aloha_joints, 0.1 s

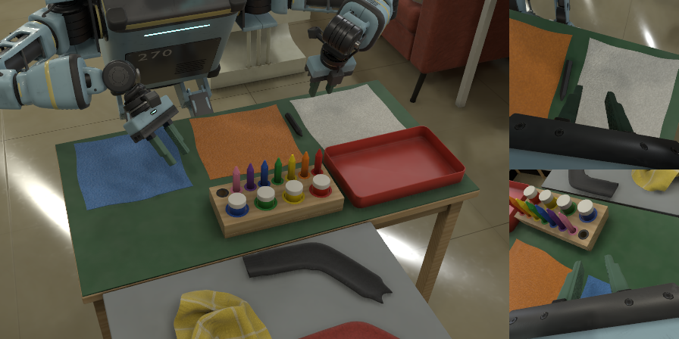R joints 125 48 -86 128 -118 64 53, 524 -101 881, 53 40 -74, 56 -83 -4, 34. L joints 126 65 -82 118 112 -109 -123, 387 317 870, -34 0 -94, 0 100 -1, 37. Torso joints 278. Base. Camera 1518 -304 1731, -70 27 -67, 35 94 1
[2.205, 1.139, -1.431, 2.056, 1.952, -1.908, -2.153, 0.33, 2.185, 0.845, -1.497, 2.233, -2.054, 1.109, 0.920, 0.31, 0.278, 0.000, 0.000, 0.000]

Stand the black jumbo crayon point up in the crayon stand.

[2.205, 1.139, -1.431, 2.056, 1.952, -1.908, -2.153, 0.33, 2.211, 0.825, -1.494, 2.247, -2.008, 1.244, 1.038, 0.34, 0.278, 0.000, 0.000, 0.000]
